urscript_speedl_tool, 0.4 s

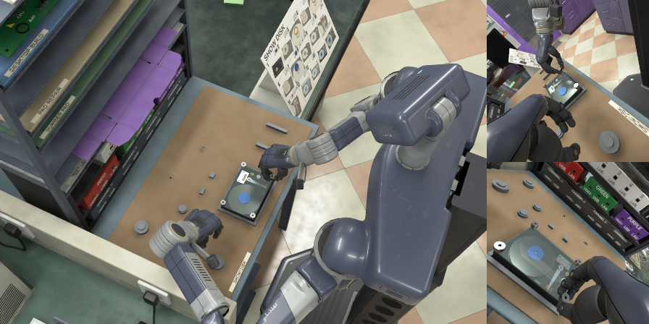R 122 1429 742, 0 100 0, -94 0 35, 7, tips 15 34 125, 25 56 126, 6 57 125, -10 43 56, -22 42 51. L -56 1375 525, 0 100 0, -58 0 -81, 24, tips 15 -27 124, 24 -66 125, 7 -66 125, -10 -40 66, -21 -39 60. Base. Camera 2359, 2 88 48, 100 -3 0

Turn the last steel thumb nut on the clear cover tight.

speedl(in_tool([-0.002, -0.001, 0.000, 0.00, -0.01, -1.40]), a=5) # right
rq_move(183) # right
set_thumb([0.000, -0.022, -0.002]) # right
set_index([-0.001, 0.036, -0.002]) # right
set_middle([0.000, 0.019, 0.001]) # right
set_ring([0.003, -0.008, 0.008]) # right
set_little([0.002, -0.005, 0.013]) # right
speedl(in_tool([0.000, -0.001, 0.000, 0.00, 0.00, 0.00]), a=5) # left
rq_move(191) # left
set_thumb([0.000, 0.000, 0.000]) # left
set_index([0.000, 0.000, 0.000]) # left
set_middle([0.000, 0.000, 0.000]) # left
set_ring([0.000, 0.000, 0.000]) # left
set_little([0.000, 0.000, 0.000]) # left
set_base([0.000, 0.000, 0.000])
